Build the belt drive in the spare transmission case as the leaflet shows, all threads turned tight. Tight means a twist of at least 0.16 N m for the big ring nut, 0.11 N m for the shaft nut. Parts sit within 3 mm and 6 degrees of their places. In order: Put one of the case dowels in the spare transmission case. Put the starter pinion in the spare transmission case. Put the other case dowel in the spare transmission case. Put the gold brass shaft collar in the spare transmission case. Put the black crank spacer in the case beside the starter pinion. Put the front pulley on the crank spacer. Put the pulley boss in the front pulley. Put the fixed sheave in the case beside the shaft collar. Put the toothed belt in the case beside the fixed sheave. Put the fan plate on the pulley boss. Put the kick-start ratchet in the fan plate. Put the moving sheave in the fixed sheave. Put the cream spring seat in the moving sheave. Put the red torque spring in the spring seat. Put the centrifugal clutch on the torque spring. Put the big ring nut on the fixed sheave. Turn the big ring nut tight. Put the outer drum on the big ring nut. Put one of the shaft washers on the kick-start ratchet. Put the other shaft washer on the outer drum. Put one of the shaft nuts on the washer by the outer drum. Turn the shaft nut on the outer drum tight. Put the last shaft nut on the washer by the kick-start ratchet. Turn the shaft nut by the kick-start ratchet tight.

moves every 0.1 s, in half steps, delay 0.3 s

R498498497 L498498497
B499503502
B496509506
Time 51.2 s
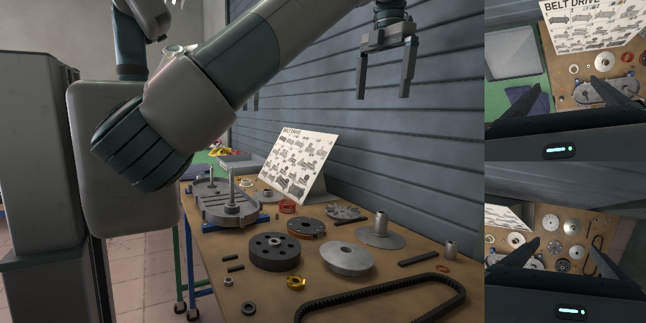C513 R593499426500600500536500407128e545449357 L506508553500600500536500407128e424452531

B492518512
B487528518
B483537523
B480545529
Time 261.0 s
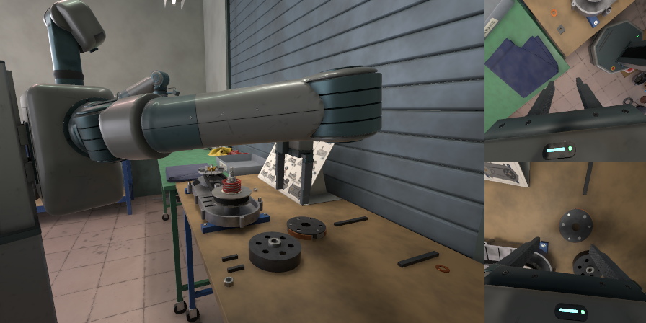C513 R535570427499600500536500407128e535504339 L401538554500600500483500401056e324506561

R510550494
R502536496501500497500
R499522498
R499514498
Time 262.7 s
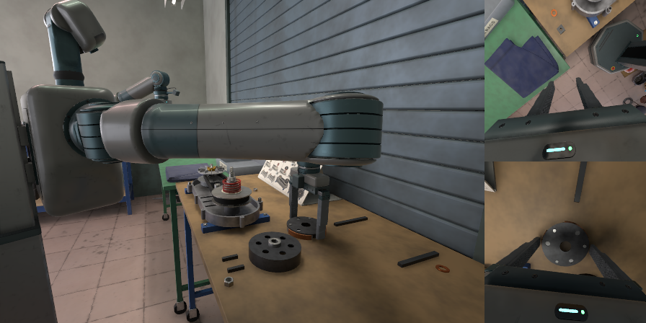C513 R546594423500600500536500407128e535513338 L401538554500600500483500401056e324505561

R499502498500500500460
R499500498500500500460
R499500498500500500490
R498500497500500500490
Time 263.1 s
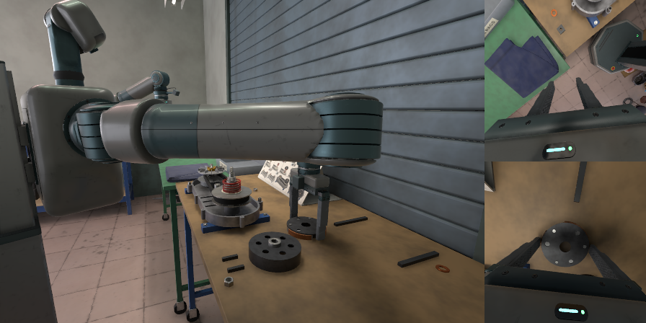C513 R546595423500600500536500407115e535513338 L401538554500600500483500401056e324505561

R498500497500500500490
hold
hold
R501500497
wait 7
R501474497
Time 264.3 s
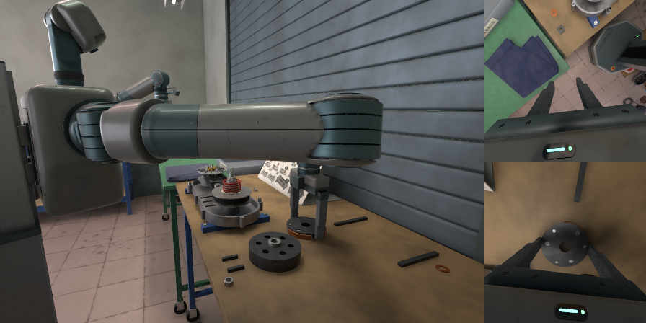C513 R546595423500600500536500407115e535513338 L401538554500600500483500401056e324505561

R497444499
R484410505
R466388509
R442386517
R423392524e508452540
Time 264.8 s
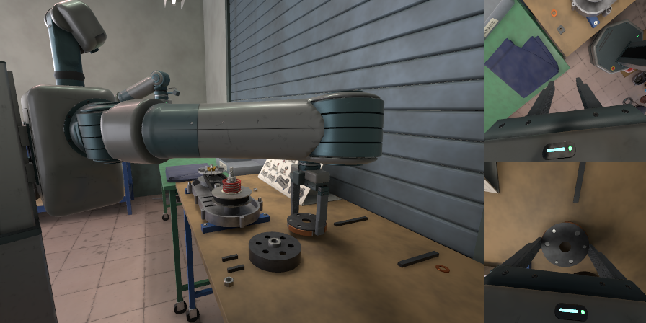C513 R546590423500600500536500407115e535512337 L401538554500600500483500401056e324505561

R411402526e509452546
R406404527e509448553
R405406528e508446563
R405406528e507444566
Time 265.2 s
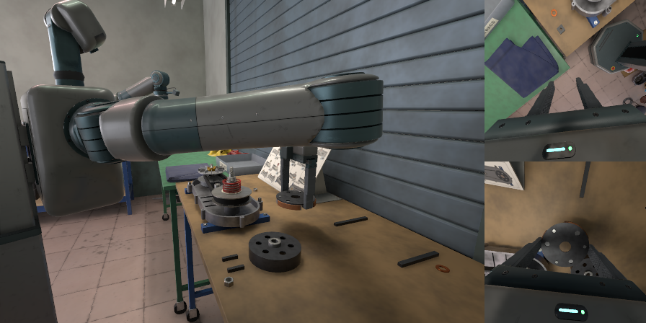C513 R538573426500600500536500407115e535506339 L401538554500600500483500401056e324505561

R405406528e504440572
R405406528e501436574
R403406529e497430579
R403408529e493428584
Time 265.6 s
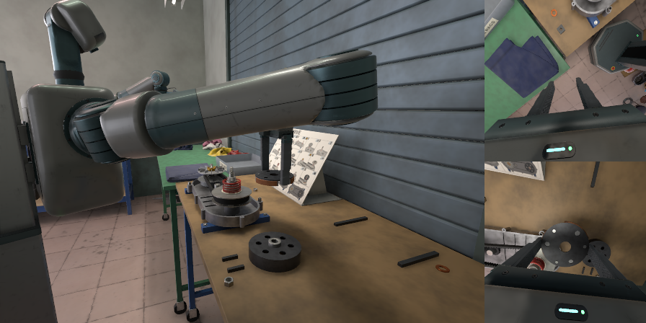C513 R522557431500600500536500407115e535497345 L401538554500600500483500401056e324505561

R401410530e488426584
R400424528e485430587
R416478523e491458578
R436542518e504498568
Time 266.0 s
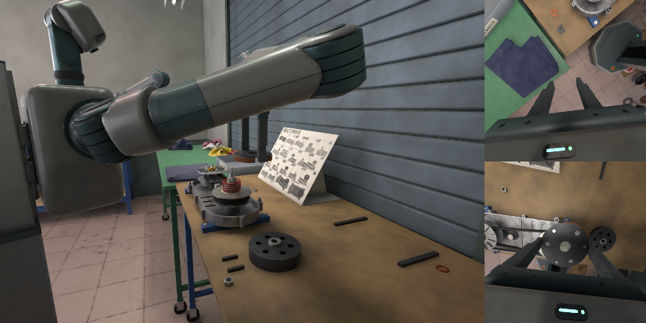C513 R504540437500600500536500407115e535486355 L401538554500600500483500401056e324505561

R463594509e513534553
R483614503e520552540
R495604499e517552532
R496582498e514544527
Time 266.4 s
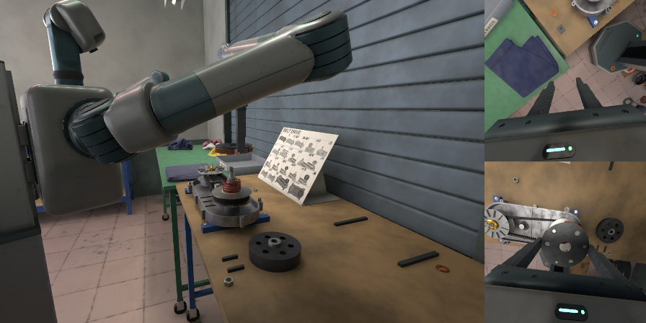C513 R491538441501600500536499407115e533478366 L400538554500600500484500401056e324505561

R496554498e511532522
R498534497e505520520
R500520496e504512518
R500512496e503508517
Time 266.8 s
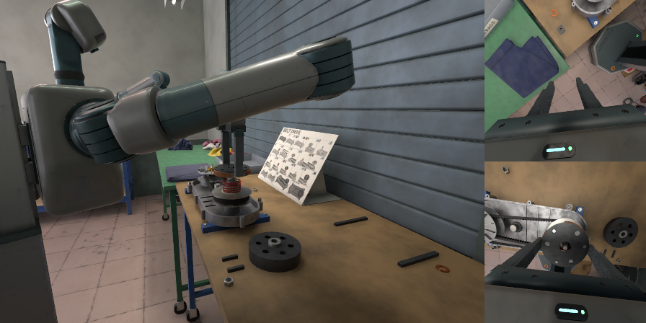C513 R490555442500600500536500407115e536487369 L401538554500600500483500401056e324505561

Re502504518
hold
hold
hold
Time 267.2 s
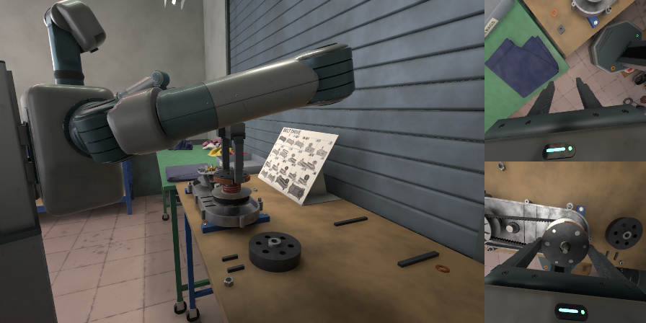C513 R489559442500600500536500407115e537490369 L401538554500600500483500401056e324505561

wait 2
R501502497
R499506498
R499510498
R498512497
R500512496
